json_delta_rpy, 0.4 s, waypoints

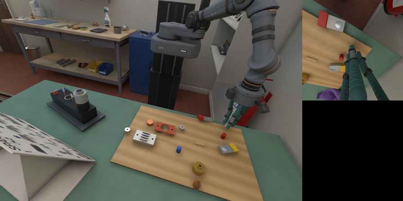R 455 389 55, 0 1 -100, -95 30 0, 23. Base. Camera 1008 124 507, -78 -16 -60, -26 96 8

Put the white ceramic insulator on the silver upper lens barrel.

{"arm": {"position": {"x": 30.3, "y": -139.6, "z": 75.6}, "rotation": {"roll": -0.3, "pitch": 0.0, "yaw": -0.1}, "grip": 0.13}, "base": {"forward": 0.0, "left": -0.2, "turn_left": 0.0}}
